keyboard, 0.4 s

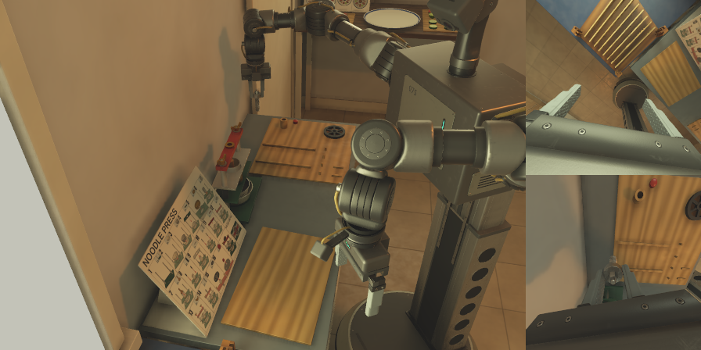R -56 912 1687, 0 100 1, 100 0 6, 31. L 143 697 571, 0 100 0, -31 0 95, 110. Base. Camera 1168, -2 61 79, 100 4 0

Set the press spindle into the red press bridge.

R> a9 r25 s89 q12 x30
